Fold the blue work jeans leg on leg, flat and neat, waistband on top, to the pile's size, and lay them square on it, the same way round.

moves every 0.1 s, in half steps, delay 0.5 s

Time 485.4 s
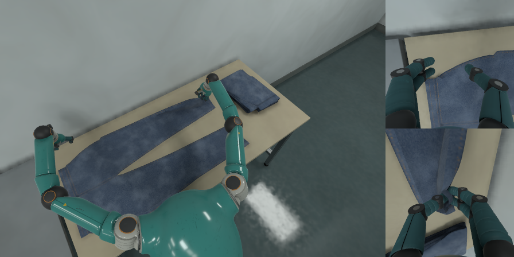C556 R523773495480594528446466577000t500491645i512505647m488505647e562730410 L333767397486595528591501541056t500537646i512464647m488464647e371725314

L502522487490530501500i500497501m500497501
L503522489490530501500t500504501
L503522489490530501500
L502522487489530499500i500499500
L502522487487530500500
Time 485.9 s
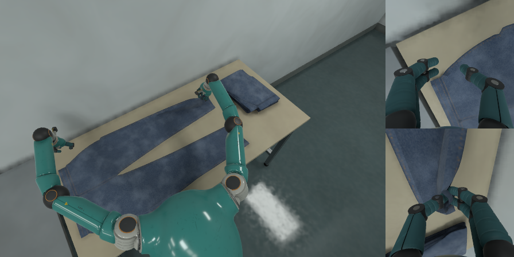C556 R523773495480594528446466577000t500491645i512505647m488505647e562730410 L333773394493597522599504512038t500527644i512472646m488472646e372727315

L502524487488532502500
L505524488490532501500
L502522487490530501500
L502522487490530501500
L503520489490528501500
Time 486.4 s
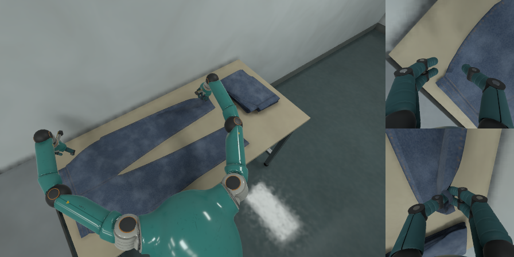C556 R523773495480594528446466577000t500491645i512505647m488505647e562730410 L334779390499599513598504480046t500532645i512469647m488469647e373729318

L503518491492526500500
L502514493494520500500
L500510494496514499500
L501508497
L500510500498502501500
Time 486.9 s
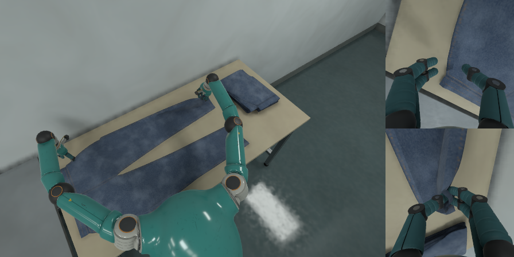C556 R523773495480594528446466577000t500491645i512505647m488505647e562730410 L335785386500600504588502453046t500532645i512469647m488469647e374731320

L500512500
L500516500
L500518500
L500518500
L500514500
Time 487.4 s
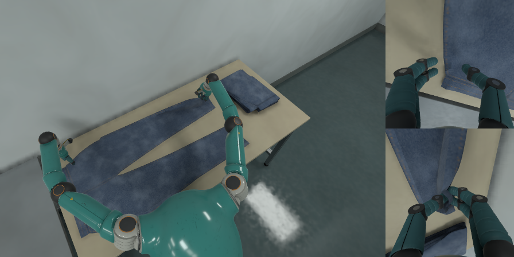C556 R523773495480594528446466577000t500491645i512505647m488505647e562730410 L335789385500600500582500443046t500532645i512469647m488469647e374732321

L500508500
L500504500
hold
hold
L502506499t500496500i500505500m500505500
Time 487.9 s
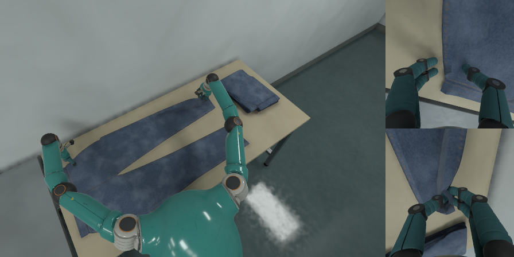C556 R523773495480594528446466577000t500491645i512505647m488505647e562730410 L335793385500600500582500443046t500532645i512469647m488469647e374734321

L505506496
L505506496t500496501i500505500m500505500
L504506499t500496501i500505500m500505500
L503506497t500496501i500505500m500505500
L505508496t500495500i500505500m500505500
L505508496t500495500i500505500m500505500
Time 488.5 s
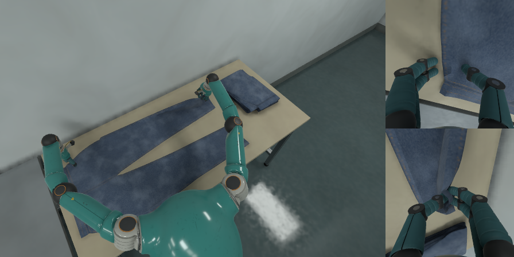C556 R523773495480594528446466577000t500491645i512505647m488505647e562730410 L336793384500600500582500443040t500529645i512472647m488472647e374735320

L503508497t500495500i500505500m500505500
L504506499i500505500m500505500
L503506497t500496501i500505500m500505500
L503506497t500496501i500505500m500505500
L503506497t500496501i500505500m500505500
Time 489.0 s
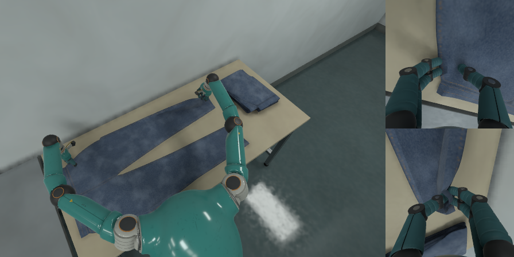C556 R523773495480594528446466577000t500491645i512505647m488505647e562730410 L337793383500600500582499443025t500522645i512479647m488479647e373734318

L503508497t500495500i500505500m500505500
L505508496t500495500i500506500m500505500
L505508496t500495500i500506500m500506500
L503508497t500496500i500506500m500506500
Lt500496500i500507499m500506499
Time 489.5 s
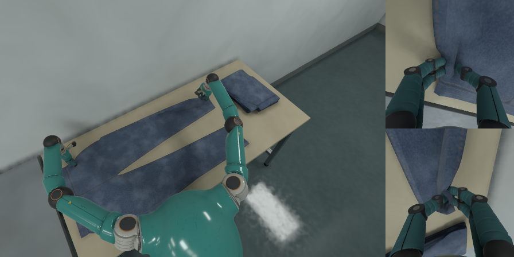C556 R523773495480594528446466577000t500491645i512505647m488505647e562730410 L339793383500600500582500443014t500517646i512485647m488485647e372734316

Lt500501500i500507499m500507499
Li500507499m500507499
Li500508499
Lt500499500i500503499m500502499
Lt500487495i500511494m500510495
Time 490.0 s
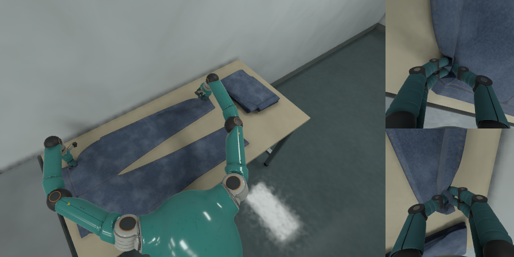C556 R523773495480594528446466577000t500491645i512505647m488505647e562730410 L340793382500600500582500443002t500511645i512491648m488491647e371734314

Lt500476488i500519489m500518490
Lt500470482i500525485m500524486
hold
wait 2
L503502495500500500500
L505498490501500502500
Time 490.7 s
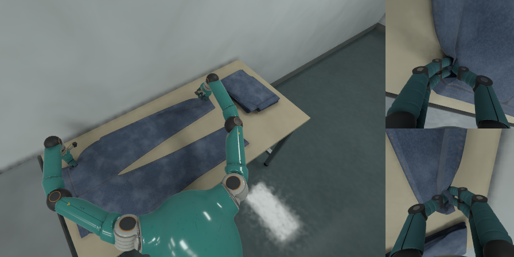C556 R523773495480594528446466577000t500491645i512505647m488505647e562730410 L340793382500600500582500443000t500510644i512495647m488496647e371734314

L507492487503500501500
L508484485503502503500
L511478480503502503500
L514474477505502503500
R501496497 L515470474506502505500
R505492494 L517468474506502505500
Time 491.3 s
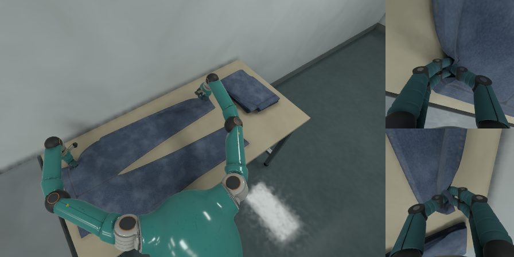C556 R523773495480594528446466577000t500491645i512505647m488505647e562730410 L341792381499600501582501443000t500508644i512496646m488496646e370733311

R508488491503500501500 L517468474506504505500
R511486488 L517470474506504505500
R514482485 L516470472505502503500
R516478483503500501500 L516470472505502503500
R516476478 L514470472506504505500
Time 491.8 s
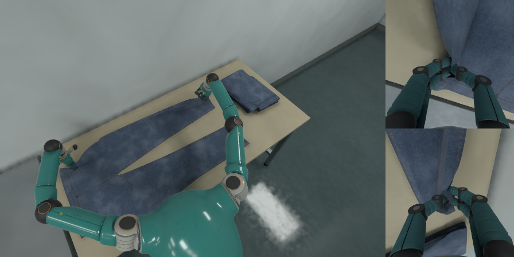C556 R523772495480594528446466577000t500491645i512505647m488505647e563730409 L344785375495600506581507441000t500508643i512496646m488496646e367728299

R518474478503500503500 L517470474506504505500
R518472478 L517472474506502505500
R518474478501500504500 L517474474506502505500
R518474478503498503500 L516472472506504505500
R520476477 L516472472506504505500
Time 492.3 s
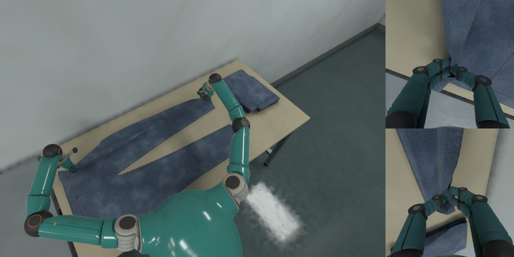C556 R527766490479593531446463576000t500491645i512505647m488505647e573730408 L349776367490599512578515439000t500508643i512496646m488497646e366722287

R518476478503500501500 L516474472503504503500
R518474478503500503500 L515476474503502503500
R518476478 L515476474506502505500
R518478478503500501500 L517476474506504505500
R518478478503500501500 L516476472506504505500
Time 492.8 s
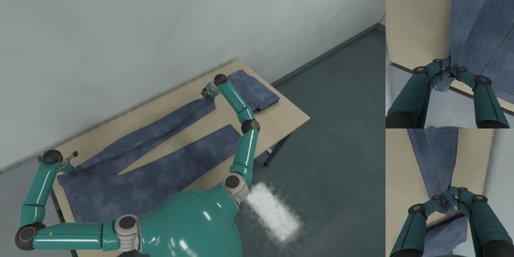C556 R532760484477592533447460575000t500491645i512505647m488505647e584729404 L353769360486598517576521438000t500508643i512496646m488497646e368715276

R521480479503500501500 L516478472506502505500
R519480480503500503500 L517478474506502505500
R518480478 L517478474506504505500
R518482478501500502500 L514478472506504505500
R518482478503500501500 L514480472506504505500e522486462
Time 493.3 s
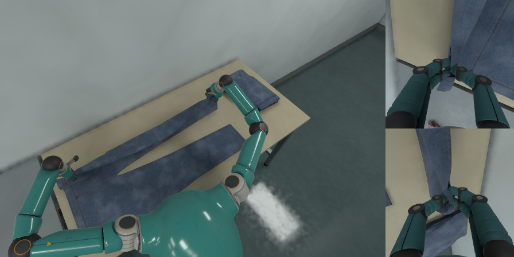C556 R537753478475590536448456573000t500491645i512505647m488505647e593727400 L358762352482596523573528438000t500508643i512496646m488497646e371708266

R518482478503498503500e530482476 L517482474506502505500
R518482478503498503500 L517480474506502505500
R519482480 L515480474504504505500
R516486483503500501500 L514482477503504503500
R514488485 L511486480505502503500
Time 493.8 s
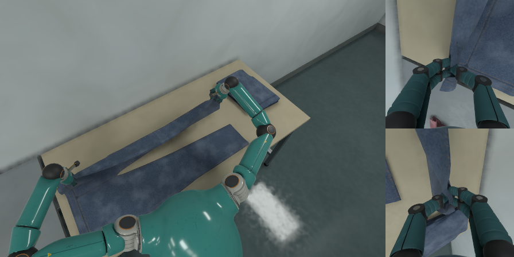C556 R542749472474589538449454572000t500491645i512505647m488505647e601724395 L362757346479594528570534437000t500508643i512496646m488497646e377703255

R511490488 L507488483
R510492491501500502500 L507492487503502501500
R506496494 L504494492
L503496495501500502500
R502498499 Lt500475485
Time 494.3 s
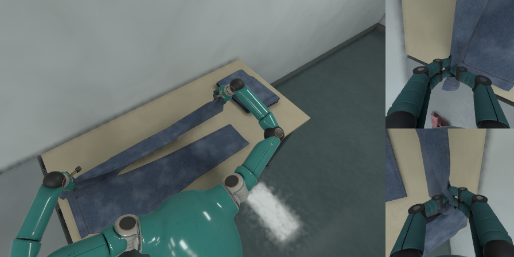C556 R546745467472587540449451571000t500491645i512505647m488505647e608721389 L366753339476591534567540437000t500508643i512497646m488497646e383700246

hold
hold
hold
hold
hold
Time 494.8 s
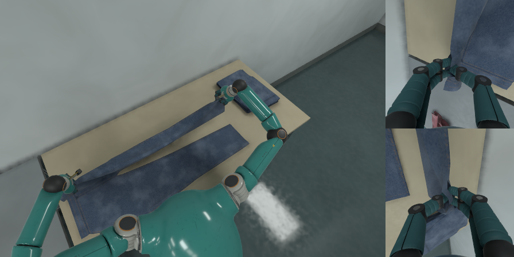C556 R547744466471587540450450571000t500491645i512505647m488505647e609720387 L367752338475591534566542437000t500507643i512497646m488497646e386699243

hold
hold
hold
hold
hold
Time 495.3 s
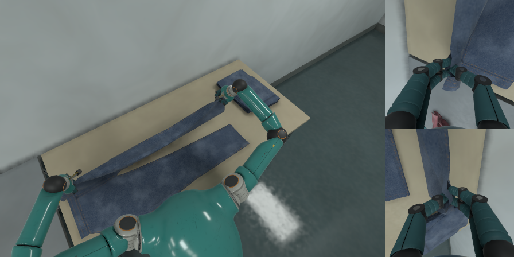C556 R548744466471587540450450571000t500491645i512505647m488505647e610720387 L367752338475591534566542437000t500507643i512497646m488497646e386699243

hold
hold
hold
hold
hold
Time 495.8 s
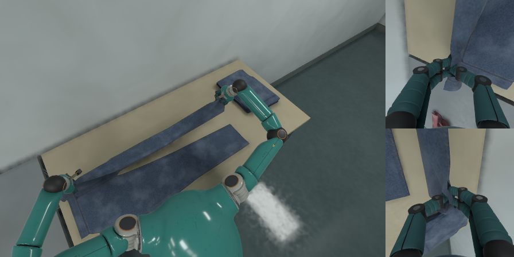C556 R547744466471587540450450571000t500491645i512505647m488505647e609720387 L367752338475591534566542437000t500507643i512497646m488497646e386699243

hold
hold
hold
hold
hold
hold
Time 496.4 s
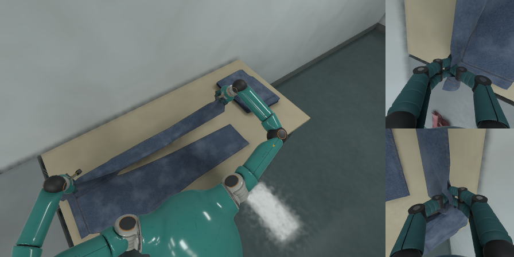C556 R547744466471587540450450571000t500491645i512505647m488505647e609720387 L367752338475591534566542437000t500507643i512497646m488497646e386699243

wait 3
L498498501
L497498503 B499499501
R501498502 L497498505
R501498502 L495498506500502500500 B497498502
R499500504500502500500 L492500509 B496498503
R501500504 L493500511 B495497504
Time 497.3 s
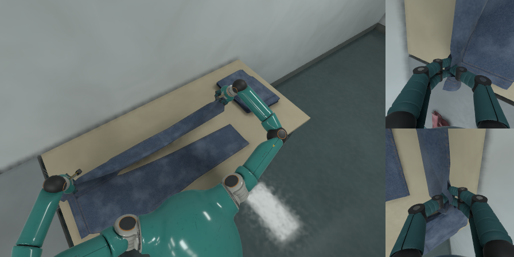C556 R547744466471587540450450571000t500491645i512505647m488505647e609720387 L367752338475591534566542437000t500507643i512497646m488497646e386699243

R501498504 L492498515500502500500 B495496504
R500500506500502500500 L489498518 B494495505
R500500508 L489500520500502500500 B493495506
R502500506502502499500 L488500521 B492495506
R500498506502504499500 L486498523501502502500 B491494507
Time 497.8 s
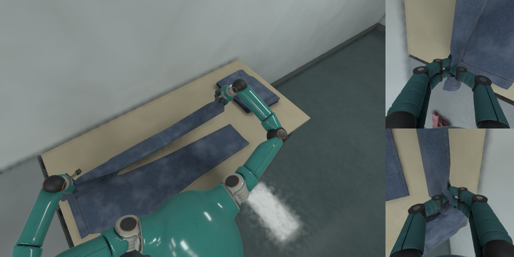C556 R547744466471587540450450571000t500491645i512505647m488505647e610720388 L367752338476591534566542437000t500507643i512497646m488497646e386699243

R500498508500504500500 L486498528501504502500 B490493507
R501500510 L486498529500504500500 B489493508
R501500510500504500500 L484500530500504500500 B489492509
R499498509 L480500531 B489492509
R499498511500504500500 L481500533500502500500 B488492509
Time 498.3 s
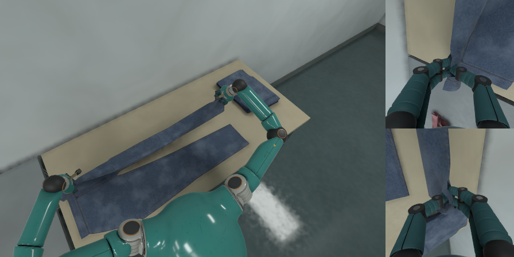C556 R547744466471587541450450570000t500491645i512505647m488505647e610720388 L367752338476591534566541438000t500507643i512497646m488497646e387701243

R500500513500504500500 L482498535500504500500 B487491510
R499500511500504500500 L481498533501504502500 B487491510
R501498510500504500500 L482498535501504502500 B487491510
R502498512500504500500 L480500538500504500500 B487491511
R500500513500504500500 L478500538500504500500 B487490511
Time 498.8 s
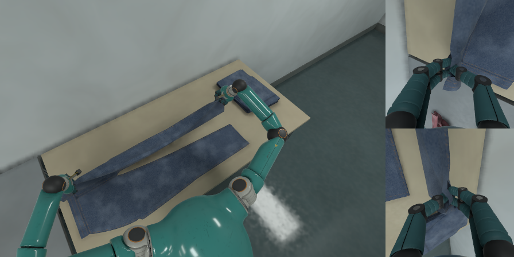C556 R547744466471587541450450571000t500491645i512505647m488505647e611721389 L367752338476591534566541437000t500507643i512497646m488497646e388705244

R500500513500504500500 L478498538501504502500 B486490511
R500498513500504500500 L479498540501504502500 B486490511
R499498511500504500500 L478498538500504500500 B486491511
R500500513502504499500 L478500538500504500500e488512541 B486491511
R500500513502504499500 L480500538501504502500 B486490511
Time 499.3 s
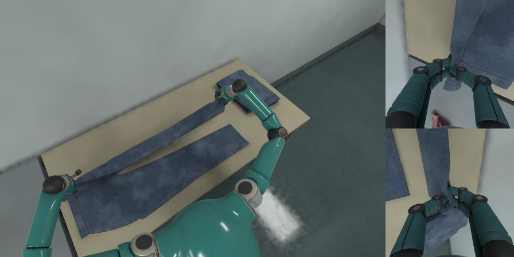C556 R547744465471587540449450571000t500491645i512505647m488505647e612722391 L367752337476591534566541437000t500507643i512497646m488497646e392711245

R500498513501506502500 L482498535501504502500 B487490510
R502500512 L482500535500504500500 B487491510
R500500513500504500500 L478498536500504500500 B487491510
R497498509500504500500 L479498534501504502500 B487491510
R499498511500504500500 L483498533 B488492510
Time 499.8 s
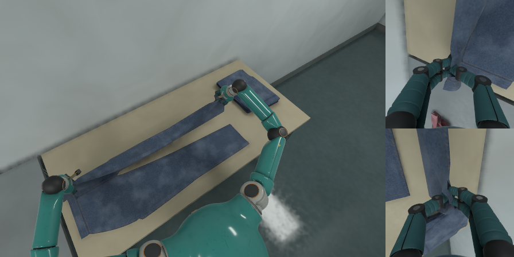C556 R547744465471587541449450570000t500491645i512505647m488505647e612722391 L367752337476591534566541437000t500507643i512497646m488497646e398715246

R501500510500504500500 L485498532501502502500 B489492509
R499500509 L482500531500504500500 B489492508
R500500508500502500500 L484502528 B490493508
R502498508500504500500 L487498525500502500500 B490494508
R500498508 L486498523501502502500 B491494507
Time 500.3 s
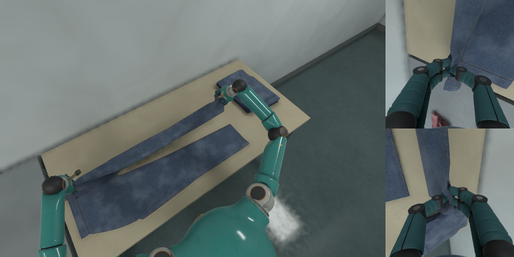C556 R547744465471587540450450571000t500491645i512505647m488505647e613723392 L367752337476591534566541437000t500507643i512497646m488497646e404719249

R498498507500502500500 L486500521501502502500 B492494506
R500500506500502500500 L489500518 B493495505
R500500506 L491500518500502500500 B494496505
R499498504502502499500 L490498514 B495496505
R501498504 L491498511500502500500 B495497504
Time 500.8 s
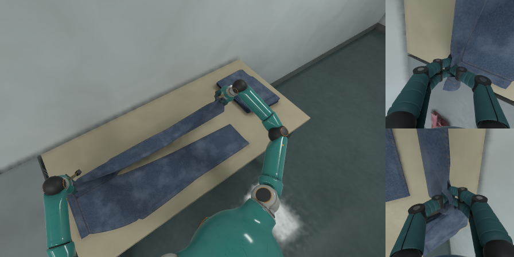C556 R547744465471587540450450571000t500491645i512505647m488505647e613723392 L367752336476591534566541438000t500507643i512497646m488497646e410721251

R501500504500502500500 L495498510 B496498503
L497500505 B497498502
L497500503
R501500502
hold
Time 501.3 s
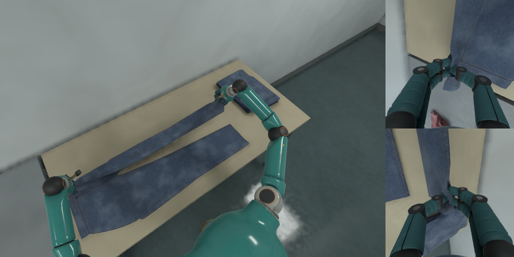C556 R546744465471587541449450570000t500491645i512505647m488505647e613723392 L367752336476591534567541438000t500507643i512497646m488497646e415722253

hold
hold
hold
L500500500
R500500500
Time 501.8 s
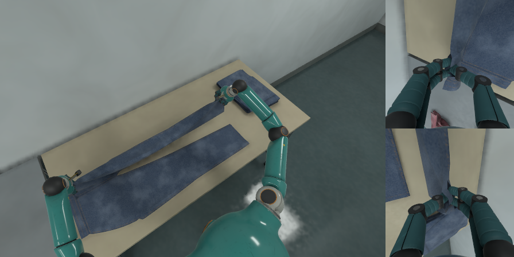C556 R547744465471587541450450571000t500491645i512505647m488505647e613723392 L367752336476591534566541438000t500507643i512497646m488497646e416722254

hold
hold
hold
hold
hold
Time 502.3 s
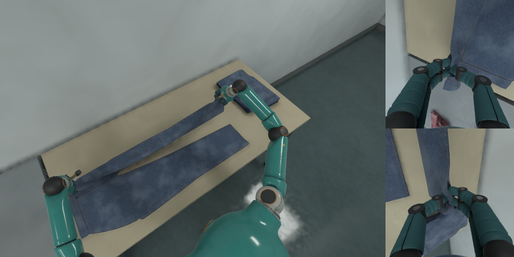C556 R547744465471587541450450570000t500491645i512505647m488505647e613723392 L367752337476591534566541438000t500507643i512497646m488497646e416722254

hold
hold
hold
hold
hold
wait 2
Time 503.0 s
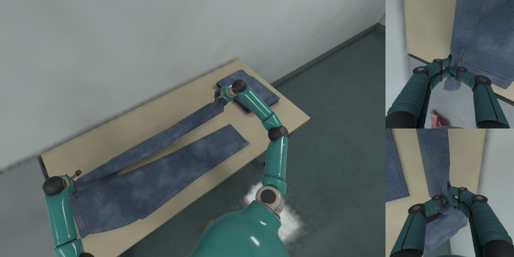C556 R547744465471587541450450570000t500491645i512505647m488505647e613723392 L367752337476591534566541438000t500507643i512497646m488497646e416722254

hold
hold
hold
hold
hold
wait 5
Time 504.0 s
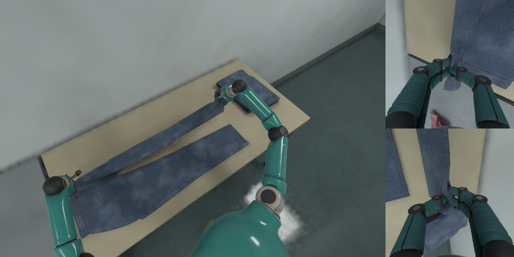C556 R547744465471587541450450570000t500491645i512505647m488505647e613723392 L367752337476591534566541438000t500507643i512497646m488497646e416722254

R503502497 L503500495
R506508492 L505502490
R509512489503500501500 L508506485503500501500
R512516486 L511508482503502503500
R515520481503500501500 L516510476503502503500
R518524476503500503500 L517512474503502503500
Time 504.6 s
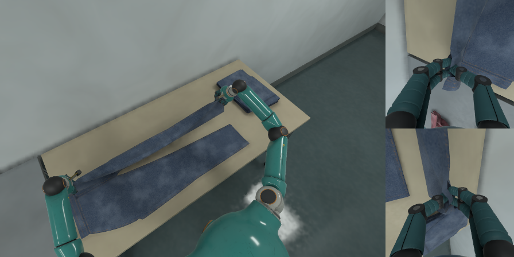C556 R547745465471587541450450570000t500491645i512505647m488505647e613723392 L368752336476591534566541438000t500507643i512497646m488497646e415722254

R520528475503500503500 L518516471503502503500
R520528475 L520516471503500503500
R519528473503500501500 L518516471505500503500
R520528471503498503500 L518516471505502503500
R520528471503498503500 L520516471503502503500
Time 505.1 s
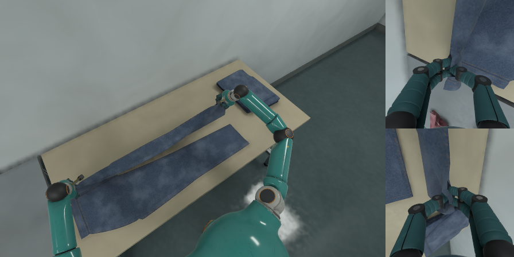C556 R550750460470585543450448569000t500491645i512505647m488505647e622724389 L371755331474589537564545438000t500507643i512497646m488497646e415722244

R521528473 L520518471503502503500
R519528473503500501500 L519520473503502503500
R519526473503500503500 L517520474503502503500
R520526471 L518518471503502503500
R522526470501500502500 L518518471505502503500
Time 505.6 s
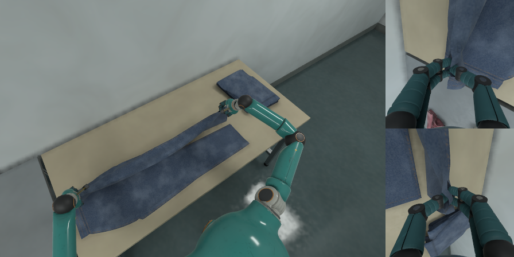C556 R556758453468583545452444567000t500491645i512505647m488505647e634722383 L376760323471587540562549439000t500507643i512497646m488497646e417721231

R523526472503500501500 L517520474
R521526473 L517522474503502501500
R520526471501498502500 L519522473503502503500
R522526470501498502500 L519522473504502505500
R522524470503500501500 L517524474503502503500
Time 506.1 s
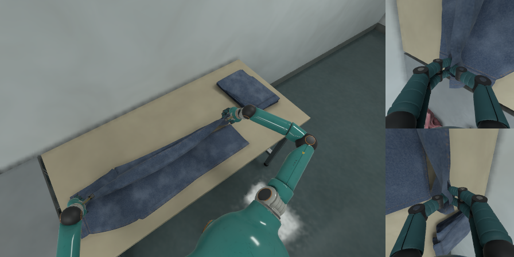C556 R560765446466581547453442566000t500491645i512505647m488505647e642716375 L380764317469584544560553440000t500507643i512497646m488497646e420717220

R522524470503500501500 L518524476503502503500
R522524470 L518524476503502503500
R522524470501500502500 L519524473503502503500
R522524470503500501500 L517524474503502503500
R522522470503500501500 L518526476503502503500
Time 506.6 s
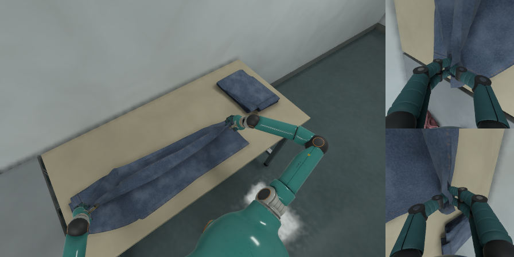C556 R566772438465580549454440565000t500491645i512505647m488505647e646707367 L385770311467582547557557441000t500507643i512497646m488497646e425711213

R522522470501500502500 L518526478503502503500
R523520472501500502500 L516524478
R520518475 L513520481503500501500
R514514479 L510518484503500503500
R510510484501500502500 L509514489
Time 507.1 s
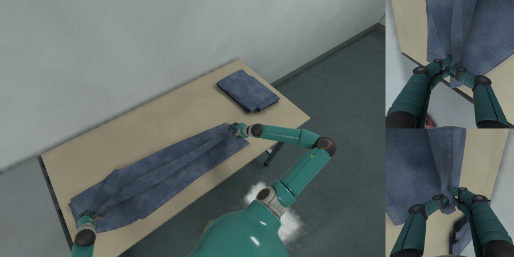C556 R572778430464578551455437563000t500491645i512505647m488505647e648699361 L389777304464579550554561442000t500507643i512497646m488497646e429706208

R509506489 L506510492
R506504494
L501500497500502500500
hold
hold
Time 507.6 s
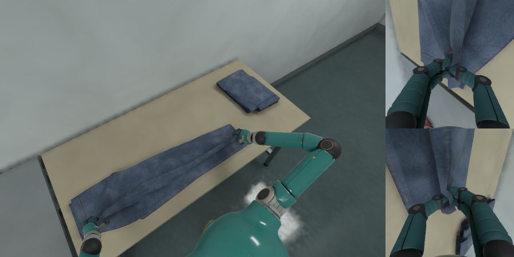C556 R576782424463577552456436563000t500491645i512505647m488505647e649696357 L392782300462577552552564443000t500507643i512497646m488497646e432704206

hold
hold
hold
hold
hold
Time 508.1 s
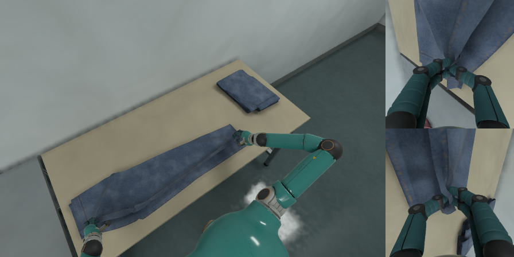C556 R577783424462577552456436563000t500491645i512505647m488505647e649695356 L392783299463577552551564443000t500507643i512497646m488497646e432703205

R501502497 L501502497
R505504494 L503504495
R508506491 L506506492
R509508489 L507508489
R509510489 L507510487
R509510489 L507510487
R509510489 L507510487
